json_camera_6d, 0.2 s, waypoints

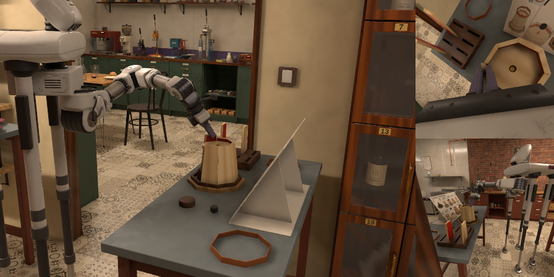R 15 -20 1546, 47 71 52, 40 35 -85, 9. Base. Camera 587, 3 -96 -27
{"arm": {"position": [0.015, -0.020, 1.546], "rotation": [0.788, -0.605, 0.119, 0.398, 0.352, -0.847], "gripper": 0.009}, "base": [0.000, 0.000, 0.000]}

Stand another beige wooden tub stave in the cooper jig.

{"arm": {"position": [0.015, -0.013, 1.547], "rotation": [0.792, -0.601, 0.110, 0.392, 0.362, -0.846], "gripper": 0.000}, "base": [0.000, 0.000, 0.000]}
